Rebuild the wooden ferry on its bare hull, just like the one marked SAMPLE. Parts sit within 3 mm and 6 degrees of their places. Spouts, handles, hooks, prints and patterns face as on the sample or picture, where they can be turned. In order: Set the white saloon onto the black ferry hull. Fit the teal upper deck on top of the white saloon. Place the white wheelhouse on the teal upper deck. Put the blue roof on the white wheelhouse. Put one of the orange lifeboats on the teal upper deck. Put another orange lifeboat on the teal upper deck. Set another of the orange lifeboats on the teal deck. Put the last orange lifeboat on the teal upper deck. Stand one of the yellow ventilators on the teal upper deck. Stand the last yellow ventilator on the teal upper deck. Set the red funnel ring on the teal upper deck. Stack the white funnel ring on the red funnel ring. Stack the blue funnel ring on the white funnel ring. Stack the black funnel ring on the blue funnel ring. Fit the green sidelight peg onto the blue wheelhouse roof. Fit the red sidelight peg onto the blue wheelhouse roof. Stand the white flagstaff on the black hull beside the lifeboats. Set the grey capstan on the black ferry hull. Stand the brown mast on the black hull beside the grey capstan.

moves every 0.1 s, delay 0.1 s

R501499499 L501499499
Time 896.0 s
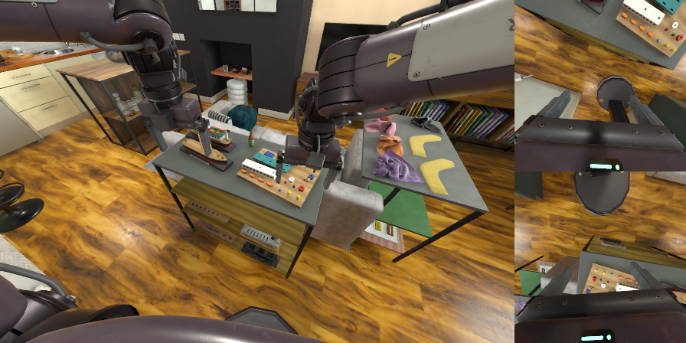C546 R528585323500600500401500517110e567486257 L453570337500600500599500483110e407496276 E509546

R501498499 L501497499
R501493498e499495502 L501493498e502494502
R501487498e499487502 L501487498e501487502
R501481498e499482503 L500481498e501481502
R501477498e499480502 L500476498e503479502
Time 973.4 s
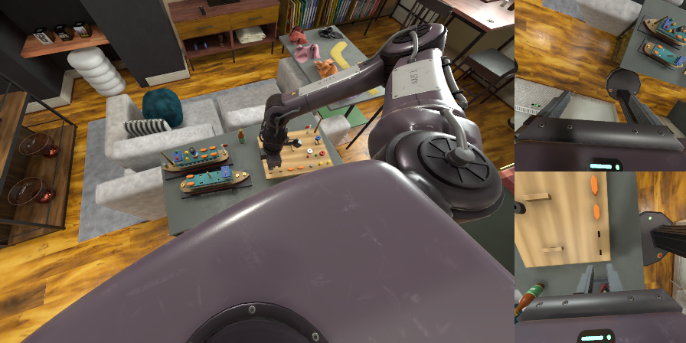C565 R516664335500600499517499401024e578553335 L378564249500600500586500551110e409490179 E469565

R542521506
R533519504
R522513503
R514508502
R506504501
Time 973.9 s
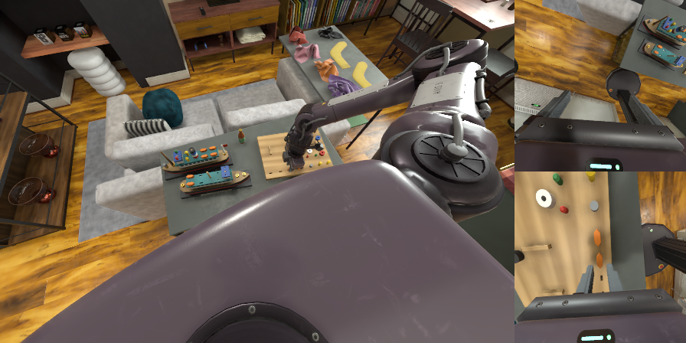C565 R537674338500600499517499401024e591554326 L378564249500600500586500551110e409490179 E469565

hold
hold
hold
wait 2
R498499498
hold
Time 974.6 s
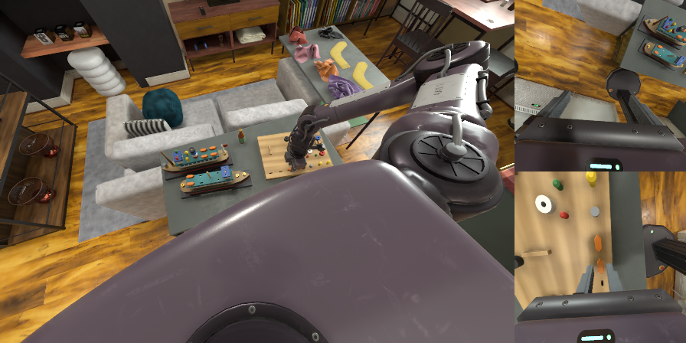C565 R539676338500600500517499401024e591554326 L378564249500600500586500551110e409490179 E469565

hold
hold
R501503499
R501506500
R501508500
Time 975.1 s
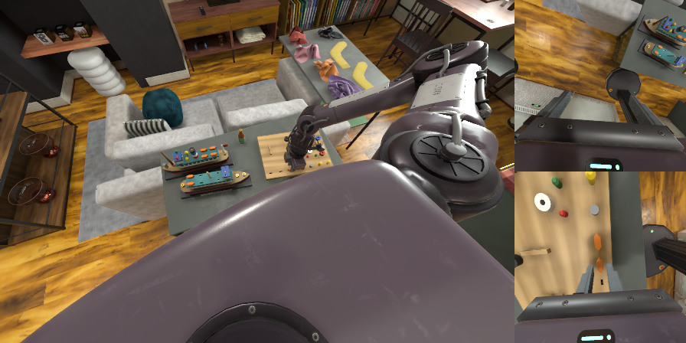C565 R538676338500600500517500401024e591555326 L378564249500600500586500551110e409490179 E469565

R500508499
R501507499
R500504499
R500502499
hold
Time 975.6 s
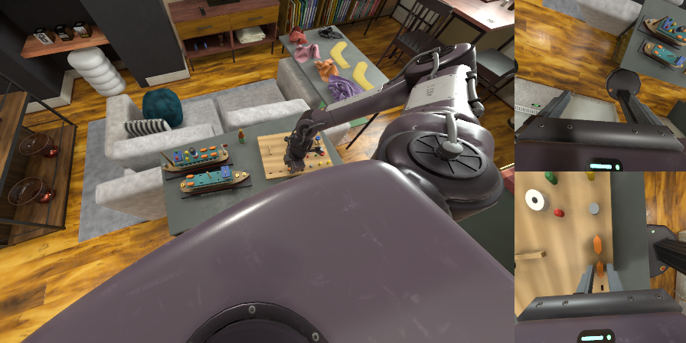C565 R538680338500600499517499401024e589556327 L378564249500600500586500551110e409490179 E469565

hold
R500499499500500500476
hold
R500499500
hold
hold
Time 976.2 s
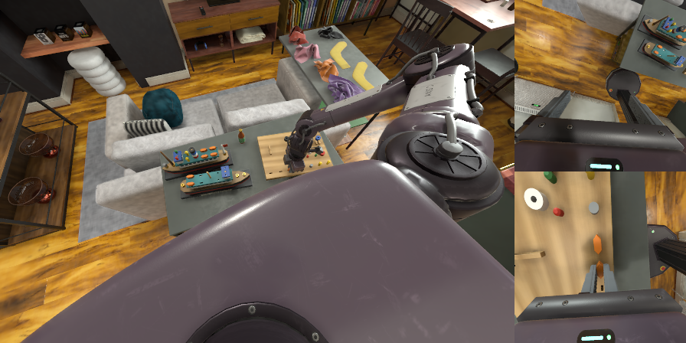C565 R538680338500600499517499401011e589556327 L378564249500600500586500551110e409490179 E469565

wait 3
R501494499
R500489499
R496486498
R492484496
R484482495
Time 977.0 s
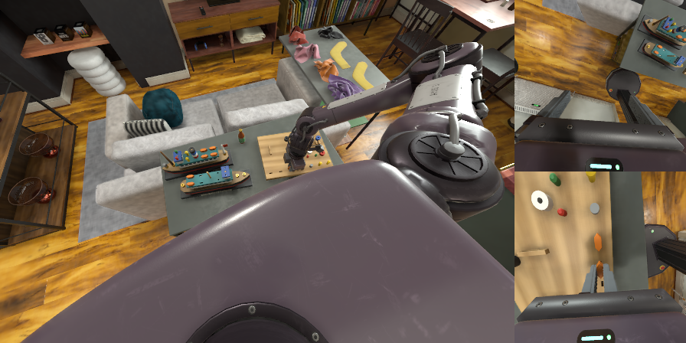C565 R537676338500600500517500401011e591555326 L378564249500600500586500551110e409490179 E469565

R475480493
R465478490
R457476489
R451475488
R447475486
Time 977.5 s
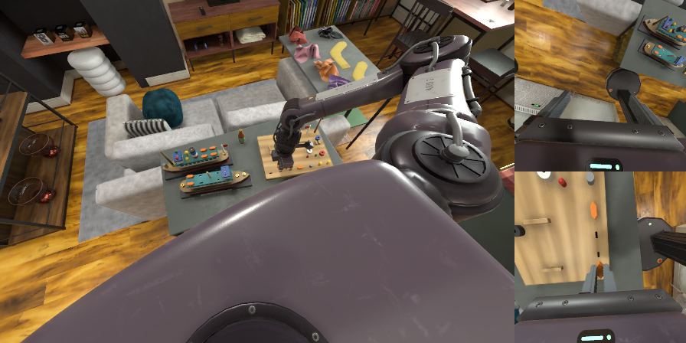C565 R522665335500600500517500401011e583554331 L378564249500600500586500551110e409490179 E469565

R445476486e452497521
R445476485e447494518
R446475485500499500500
R446475486
R446478486e446491505
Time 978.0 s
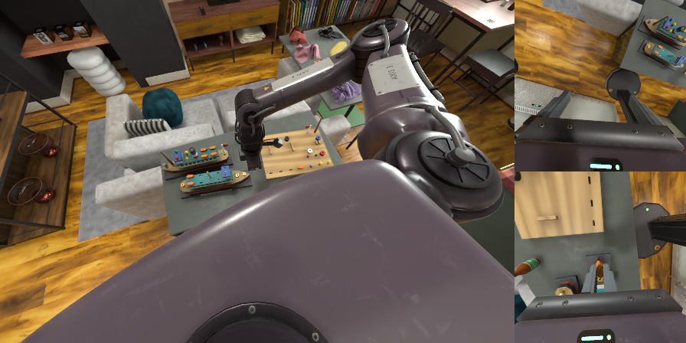C565 R492652327500600500518500402011e557552341 L378564249500600500586500551110e409490179 E469565

R447480486e441485500
R447485486e443487495
R447490486e444485490
R451496487e448490486
R455500489
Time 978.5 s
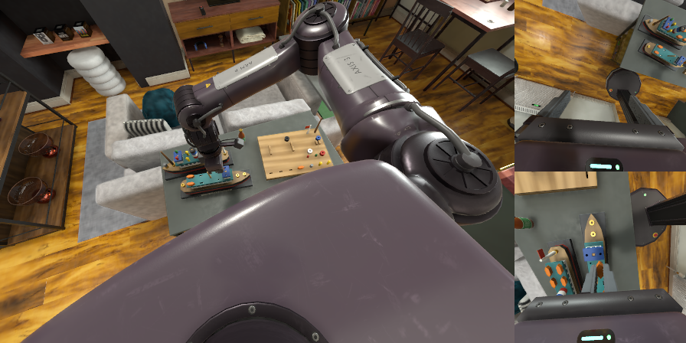C565 R462643320501600499518499402011e527546340 L379564249500600500586500551110e410490179 E469565

R464508491
R473514493
R483521495
R490525497
R496527499
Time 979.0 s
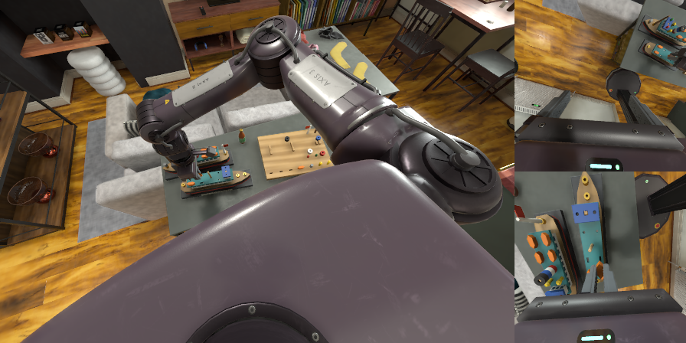C565 R443649316501600499518499402011e509550333 L379564249500600500586500551110e410490179 E469565

R500526500
R502517499
R502507499
R502502500
hold
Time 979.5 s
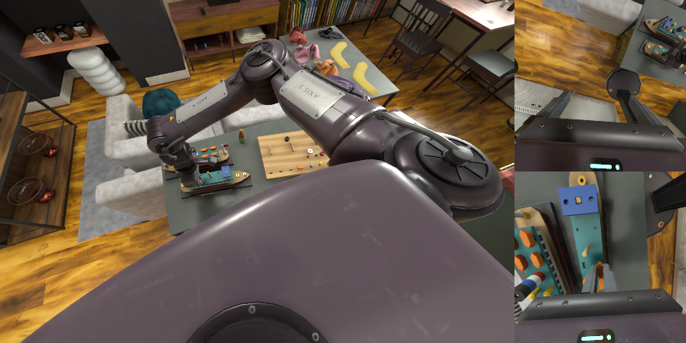C565 R442660316500600500518499402011e506557331 L379564249500600500586500551110e410490179 E469565

hold
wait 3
R503499500
hold
R502499500
hold
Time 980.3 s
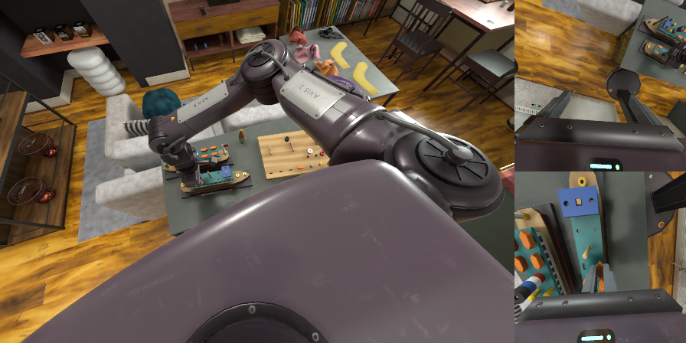C565 R442660316500600500518500402011e506556331 L379564249500600500586500551110e410490179 E469565

hold
R501500500
R501502500
R502503499
R502503499
R502504500
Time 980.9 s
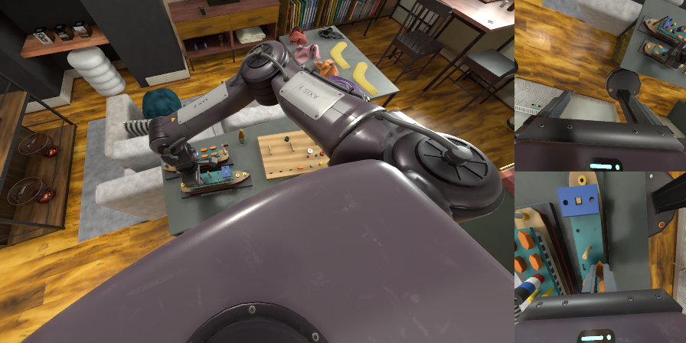C565 R442661316500600500518500402011e506557331 L379564249500600500586500551110e410490179 E469565

R501505500
R501506499
R501505499
R501503500
hold
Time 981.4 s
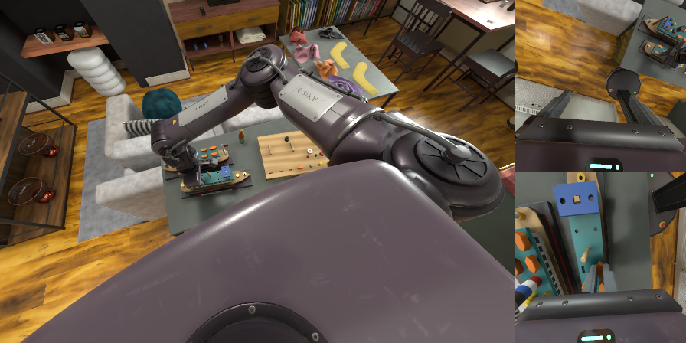C565 R442663316500600500518500402011e505558331 L379564249500600500586500551110e410490179 E469565

R501504500
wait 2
R501501500
R501500500500499500510
R501499500500499500507
hold
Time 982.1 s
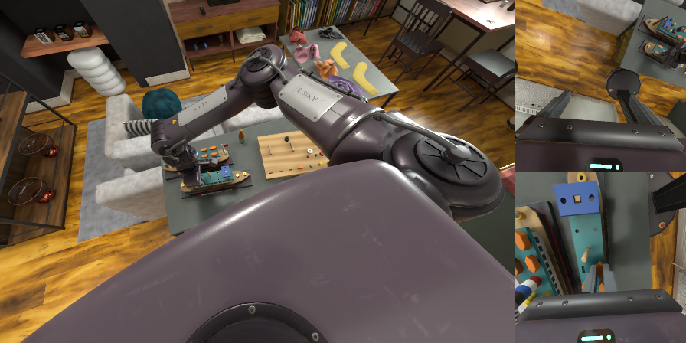C565 R442663316501600499519499402011e505558331 L379564249500600500586500551110e410490179 E469565

hold
R502499499
hold
hold
hold
R501493500
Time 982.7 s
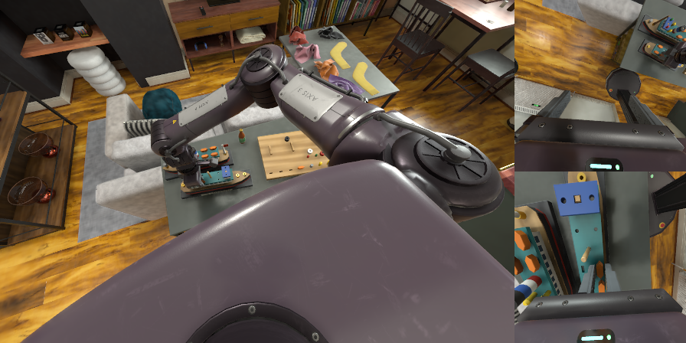C565 R442663316500600499519499402018e506558331 L379564249500600500586500551110e410490179 E469565

R502484500500500500506
R506472501
R512463502
R521460504
R530462506e526468513 Le498500503
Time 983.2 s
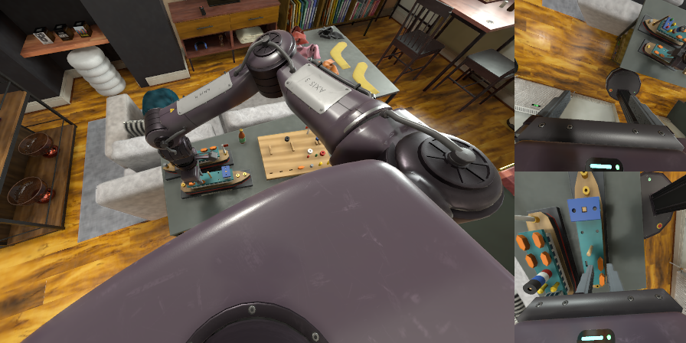C565 R445652317500600500519500402024e510552334 L379564249500600500586500551110e410490179 E469565

R541471508500501500500e534468514
R550483510
R556497512
R560507514
R563515514
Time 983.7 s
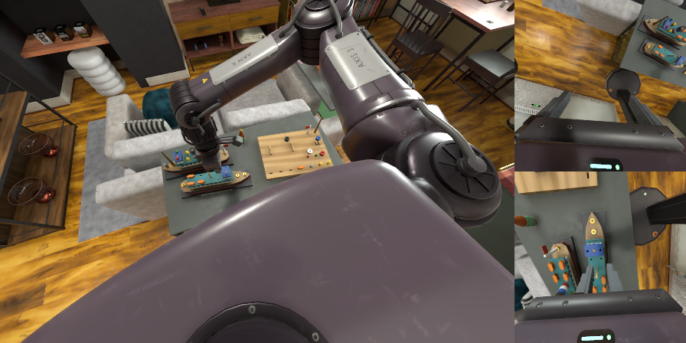C565 R470640322500600500518500402024e538542342 L379564249500600500586500551110e409490179 E469565

R563520514
R563525514
R562527514
R562527513500501500500
R562527514
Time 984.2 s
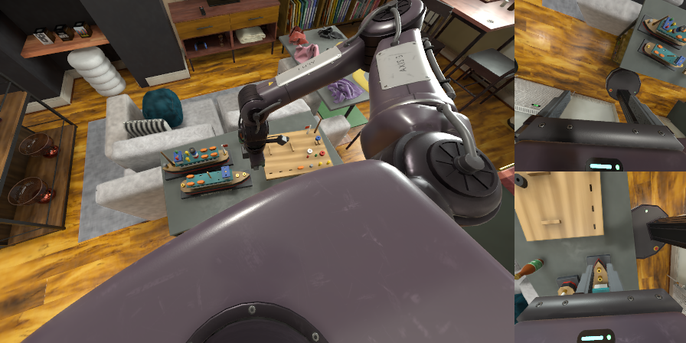C565 R501651329500600500518499402024e565546340 L378564249500600500586500551110e409491179 E469565

R561527514e555513474
R561527514e551513470
R558526513
R552524512
R543521509
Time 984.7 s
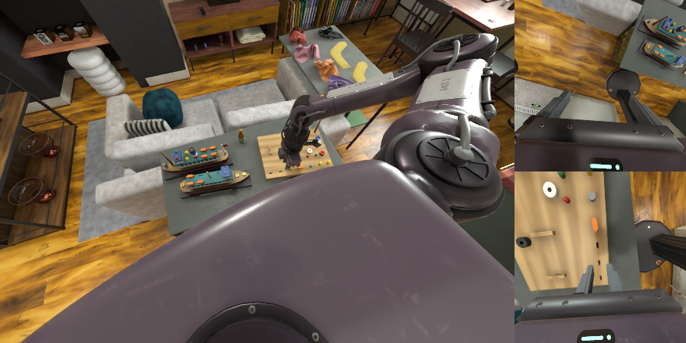C565 R534666337500600499517499401024e592552325 L378564249500600500586500551110e409490179 E469565

R532518507
R521513504
R513508502
R506503501
R502501499
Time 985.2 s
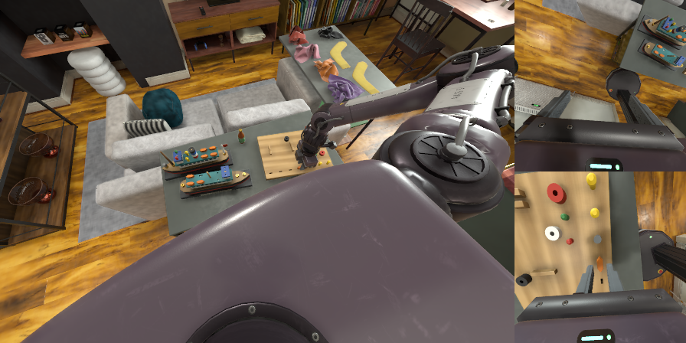C565 R550676341500600499517499401024e599553319 L378564249500600500586500551110e409490179 E469565

hold
hold
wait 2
R499499499
R498499499
hold
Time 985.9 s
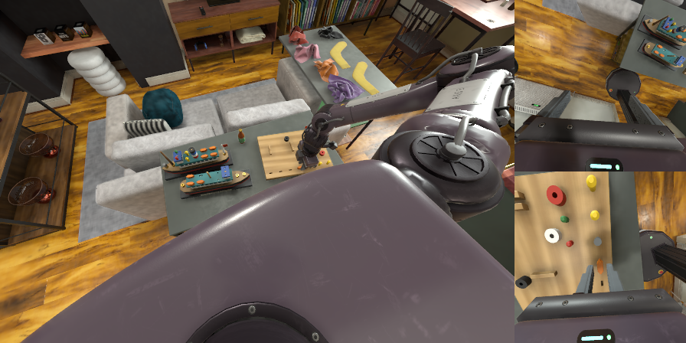C565 R550676340500600499517499401024e598553319 L378564249500600500586500551110e409490179 E469565

hold
hold
R500502498501500501500
R500505498
R501507499
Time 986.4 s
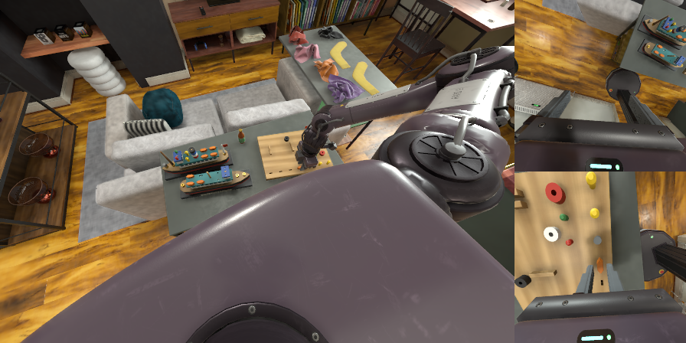C565 R550677340500600500517500401024e598553319 L378564249500600500586500551110e409490179 E469565

R500508500
R500507499
R500505499
hold
hold
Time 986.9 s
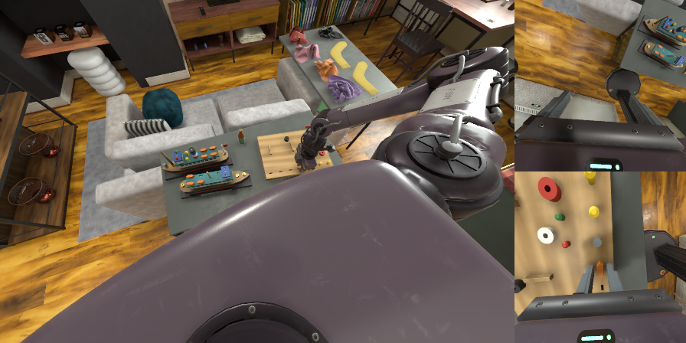C565 R550680340499600500517500401024e597554321 L378564249500600500586500551110e409490179 E469565

R500499499500501500476
hold
hold
hold
hold
